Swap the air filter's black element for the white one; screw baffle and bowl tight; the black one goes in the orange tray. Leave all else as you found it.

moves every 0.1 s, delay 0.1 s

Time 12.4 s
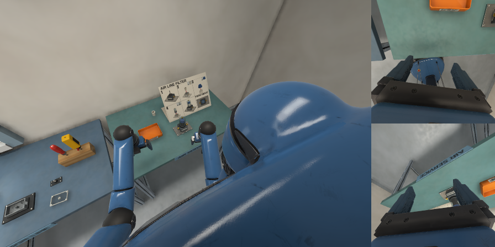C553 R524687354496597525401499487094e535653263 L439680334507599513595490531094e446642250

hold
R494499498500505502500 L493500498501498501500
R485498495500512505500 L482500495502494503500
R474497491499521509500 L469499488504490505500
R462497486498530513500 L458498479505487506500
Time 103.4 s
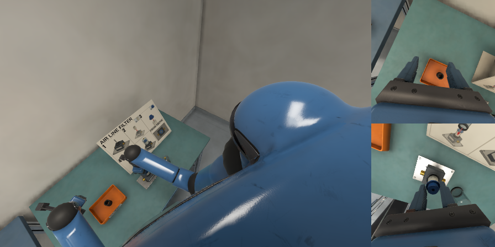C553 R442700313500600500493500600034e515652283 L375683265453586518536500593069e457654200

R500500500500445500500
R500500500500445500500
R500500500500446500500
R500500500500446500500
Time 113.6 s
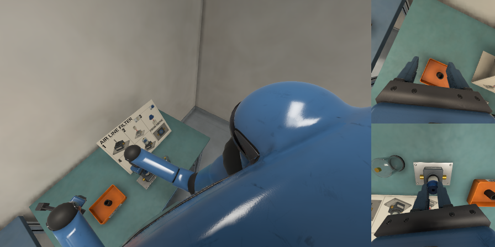C553 R442701313500600499451500413023e515652283 L375683265453586518536500593069e456654200

R499500501500554500500
R499500501500554500500
R499500501500554500500
R499500501500554500500
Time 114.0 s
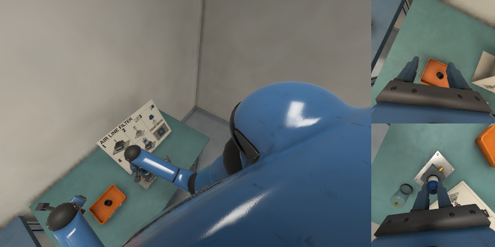C553 R442701313500600500403500477023e515652283 L375683266453586518536500593069e457654200

R499500501500554499500
R500500501500554499500
R500500501500554500500
R500500501500555500500
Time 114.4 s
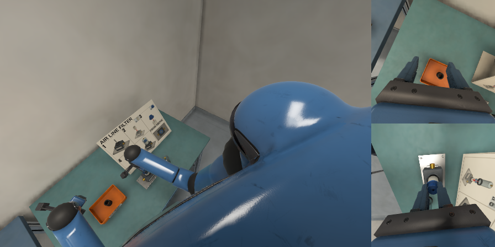C553 R442701313500600500417500556023e515652283 L375683266453586518536500593069e457654200

R500500501500555499500
R500500501500554499500
R500500501500550500511
R500500500500532500500
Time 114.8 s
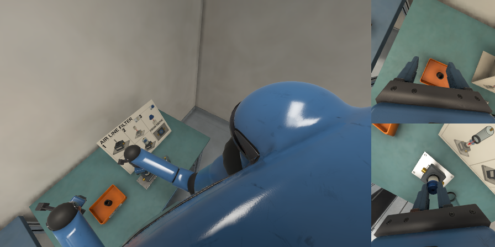C553 R442701313500600500486500599023e515652283 L375683266453586518536500593069e457654200

R500500500500512500500
hold
hold
hold
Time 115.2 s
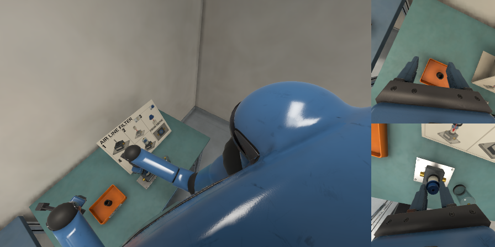C553 R442701313500600500515500599034e515652283 L375683265453586518536500593069e457654200

hold
hold
R500500500500477500500
R500500500500454500500
R500499500500446500500
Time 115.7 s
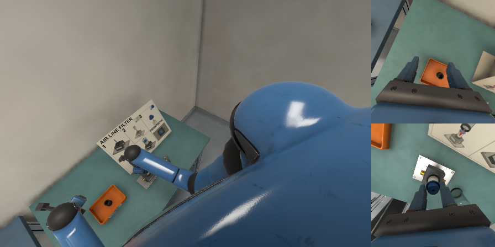C553 R442701313500600500490500599034e515652283 L375683265453586518536500593069e457654200

R500499500500445500500
R500500500500445500500
R501500500500446500500
R501500500500446500500
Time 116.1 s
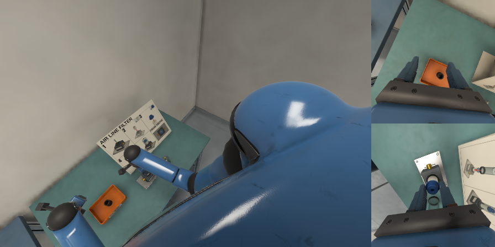C553 R442701313500600500419500559034e515652283 L375683265453586518536500593069e457654200

R500500500500445500500
R500500500500445500500
R500499500500446500500
R500499500500446500500
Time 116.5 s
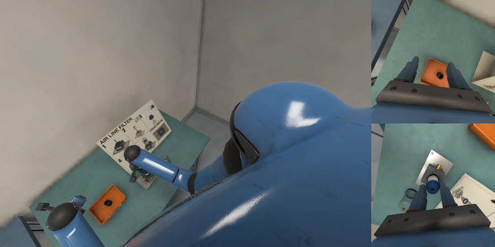C553 R442701313500600500402500480034e515652283 L375683265453586518536500593069e457654200

R500500500500445500500
R500500500499445500500
R500500500500446500500
R500500500500446500500
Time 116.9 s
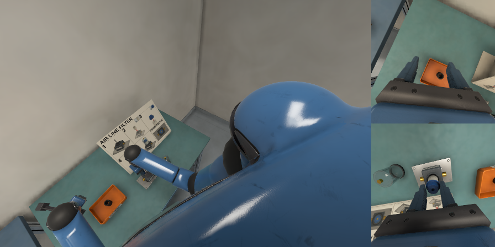C553 R442701314500600500449500414034e515652283 L375683265453586518536500593069e457654200

R501500499500445500500
R500499500500446500500
R500500500500446500500
R500500500500445500500
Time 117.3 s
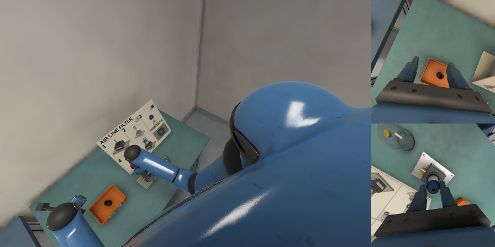C553 R442701313500600500529500404034e515652283 L375683265453586518536500593069e457654200

R500500500500445500500
R500499500500446500500
R500499500500446500500
R500500500500445500500
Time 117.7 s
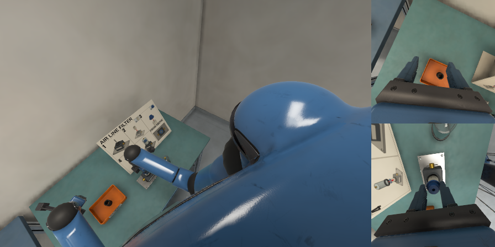C553 R442701313500600500591500457034e515652283 L375683265453586518536500593069e457654200

R500500500500445500500
R500500500500446500500
R500500499500450500466
R501500499500470501500
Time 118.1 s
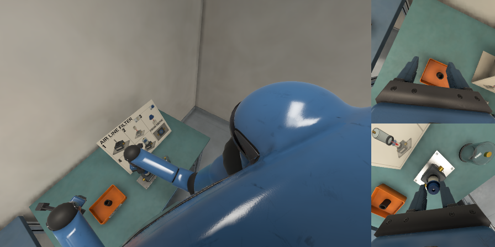C553 R442701313501600500593499538034e515652283 L375683265453586518536500593069e457654200

R501499500500494501500
R500500500500520500500
R500500500500540500500
R500500500500547500500
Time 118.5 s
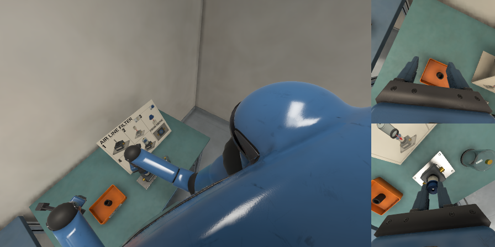C553 R442701313500600500594500533024e515652283 L375683265453586518536500593069e457654200

R500500500500548499500
R500500500500549500500
R500500500500549500500
R499500500500548500500
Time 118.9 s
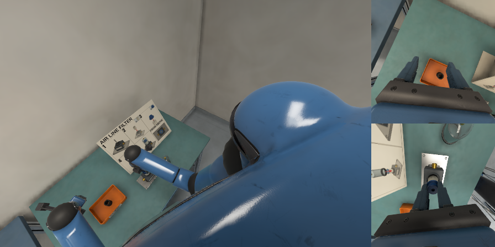C553 R442701313500600500592500461024e515652283 L375683265453586518536500593069e457654200

R499500500500548500500
R499500500500549500500
R499500500500549500500
R499500500500549500500
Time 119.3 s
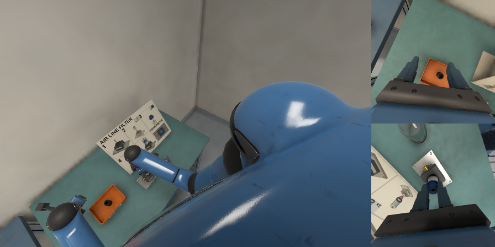C553 R442701313500600500541500409024e515652283 L375683265453586518536500593069e456654200

R499500500500549500500
R499500500500548500500
R499500500500548500500
R499500500500549500500
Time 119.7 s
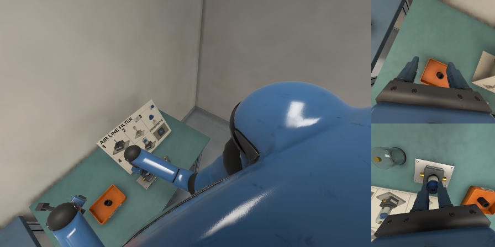C553 R442701313500600500469500405024e515652283 L375683265453586518536500593069e456654200

R499500500500549500500
R499500500500548500500
R499500500500545500500
R499500501500528500500
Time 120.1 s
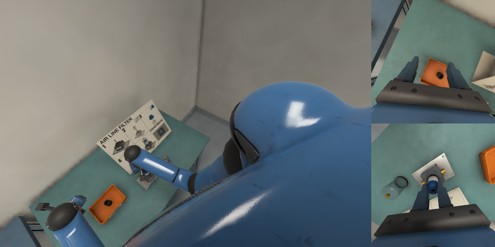C553 R442701313500600500409500458024e515652283 L375683265453586518536500593069e456654200

R499500501500510500500
hold
hold
R499500500500510500500
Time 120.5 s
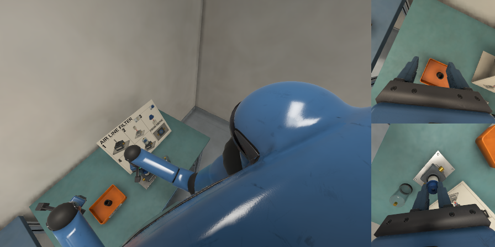C553 R442701313500600500406500466024e515652283 L375683266453586518536500593069e456654200

R499500500500520500500
R499500500500524500500
R499500501500525500500
R499500501500525500500
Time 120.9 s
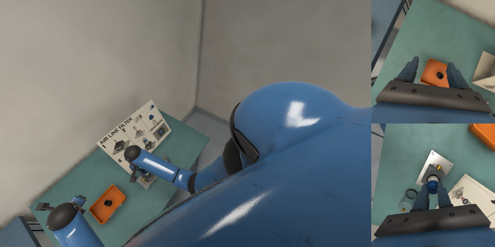C553 R442701313500600500400500494024e515652283 L375683265453586518536500593069e456654200

R500500501500525500500
R500500500500495500500
hold
hold
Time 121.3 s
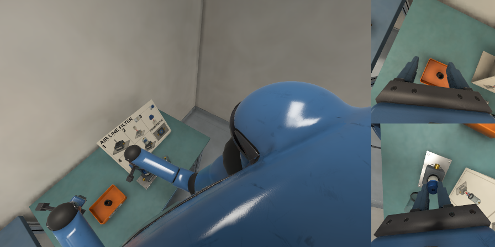C553 R442701313500600500400500505023e515652283 L375683265453586518536500593069e457654200

hold
hold
R500500500500508500500
R500500500500517500500
R500500500500521500500
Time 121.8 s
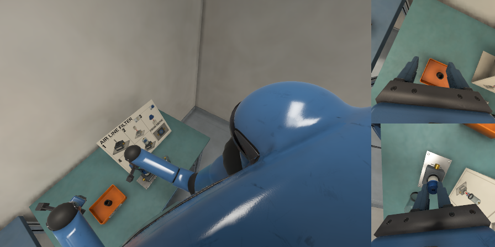C553 R442701313500600500401500512023e515652283 L375683265453586518536500593069e457654200

R500500500500522500500
R500500500500522500500
R500500500500523500500
R500500500500523500500
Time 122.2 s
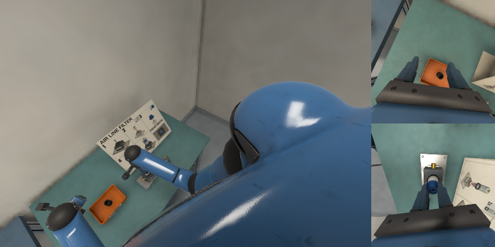C553 R442701313500600500409500541024e515652283 L375683265453586518536500593069e457654200

R500500500500523500500
R500500500500522500500
R500500500500520500525
R500500500500513500500
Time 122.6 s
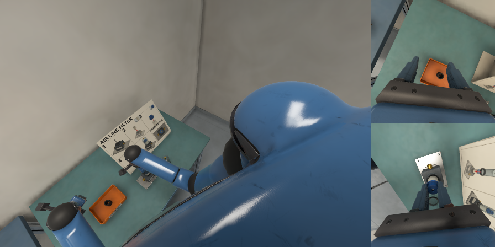C553 R442701313500600500426500568025e515652283 L375683265453586518536500593069e457654200

hold
hold
hold
hold
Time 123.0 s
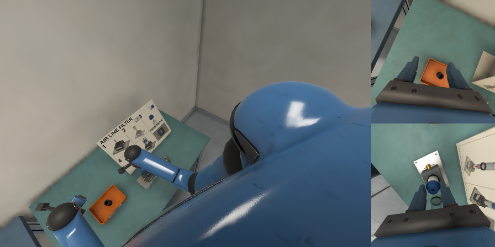C553 R442701313500600500432500573043e515652283 L375683265453586518536500593069e457654200

hold
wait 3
R500490500500492500500
R500480500500483500500
R502478502500477500500
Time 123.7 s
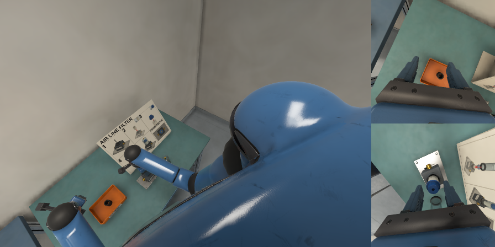C553 R442699313500600500428500570050e515652283 L375683265453586518536500593069e457654200

R505482504500473500505
R510488509500466500500
R516494513500459500510
R519498515500455500500
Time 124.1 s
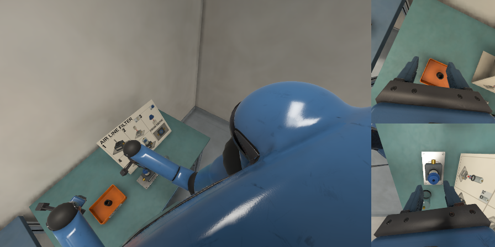C553 R444692315500600500406500534050e515652284 L375683265453586518536500593069e457654200

R521500516500454500504
R521501517500454500500
R521501517501454499505
R520501517501454500500
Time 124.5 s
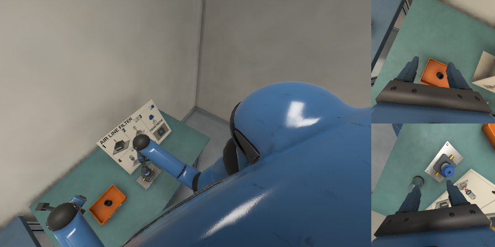C553 R453691322499600499406499466064e520653283 L375683265453586518536500593069e457654200

R520502517500453500504
R520503516500453500500
R519505515501454500503
R516510513501454500500
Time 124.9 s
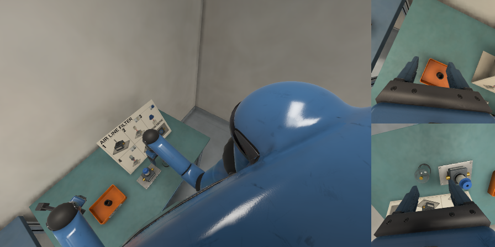C553 R462692330500600499452499413073e524653283 L375683265453586518536500593069e457654200

R513515510501456499500
R508518506501465499500
R504517503500475500500
R501510501500487500500
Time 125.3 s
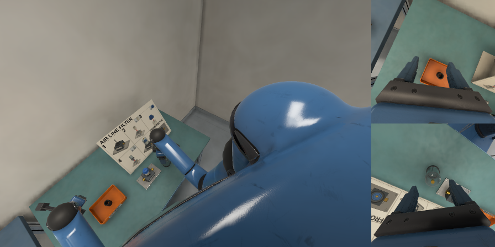C553 R468698334500600500512500401076e526653282 L375683265453586518536500593069e457654200

R500503500500496500500
hold
hold
R500506500500490500497
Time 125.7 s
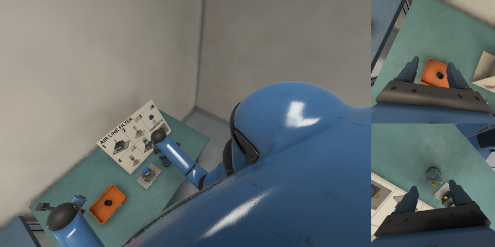C553 R468701335500600500524500403076e527654282 L375683265453586518536500593069e457654200

R501515499500478500491
R501525499501467500500
R501531500501459500487
R501531499500458500500
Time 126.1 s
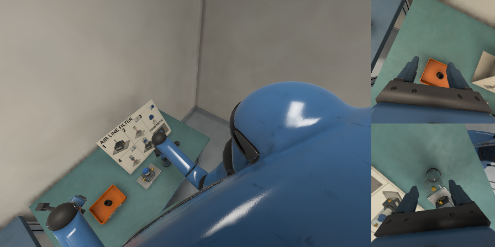C553 R468707335500600500553500415068e527654281 L375683265453586518536500593069e457654200

R501528499500463500497
R500522500500476501500
R500515500500489501500
R500508500501496500500
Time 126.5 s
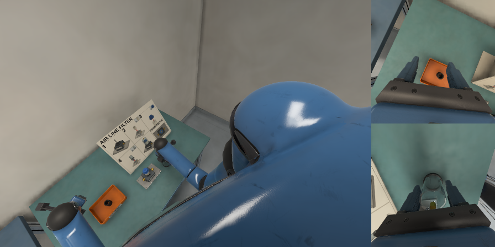C553 R469720334500600500588500453060e527654281 L375683265453586518536500593069e457654200

hold
hold
hold
R500499500500500500460
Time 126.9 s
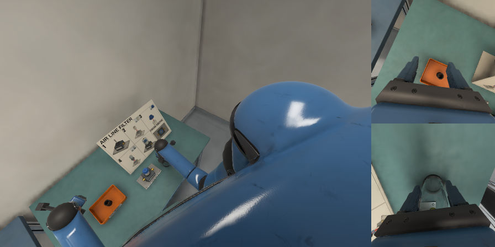C553 R468722335500600501590500456060e527654281 L375683265453586518536500593069e457654200

R500499500500500500460
R500500500500500500460
R500500500500500500460
R500500500500500500490
R500500500500500500490
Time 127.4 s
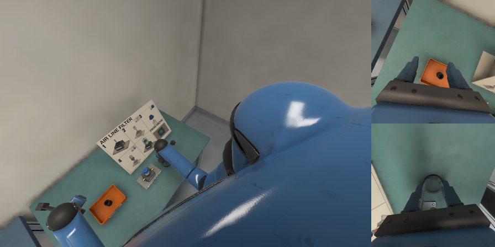C553 R468722335500600501590500456049e527654281 L375683265453586518536500593069e457654200

R500494500500498500490
R501485500500495500500
R500472500500490500500
R500459500499485500500
